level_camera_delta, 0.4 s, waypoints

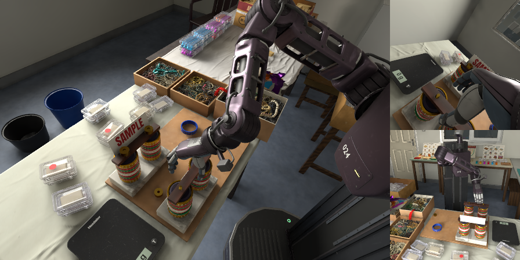R 15 493 306, -2 99 -15, -95 2 30, 60, tips 13 3 105, 18 76 105, 3 75 106, -10 76 102, -23 77 91. Base. Camera 693, 6 73 68, 100 -8 0

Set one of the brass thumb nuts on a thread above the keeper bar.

R500398500500500500501t500500500i500500500m500500500r500500500l500501500 B500500500
